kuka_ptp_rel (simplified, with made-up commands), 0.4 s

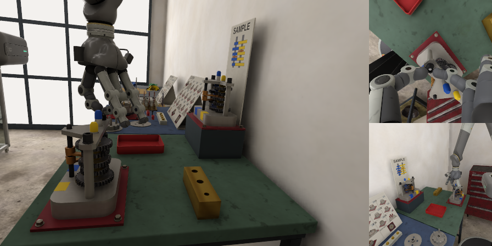R joints 3 20 -21 141 13 24 7, 372 -137 173, 1 -1 -100, 59 -81 1, 8, tips 0 -17 158, 30 109 169, 0 14 161, -30 111 168. Torso joints 886. Base. Camera 356 -711 300, 37 89 -25, 93 -37 8

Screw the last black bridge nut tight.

PTP_REL {A1 7.07, A2 -0.93, A3 6.99, A4 0.27, A5 -4.77, A6 -1.37, A7 -16.87}
GRIP(12.2)
SET_thumb({thumb_x 0.0, thumb_y -4.4, thumb_z 0.5})
SET_index({index_x 0.0, index_y 3.2, index_z -3.3})
SET_middle({middle_x 0.0, middle_y 5.7, middle_z 0.8})
SET_ring({ring_x 0.0, ring_y 2.8, ring_z -1.8})
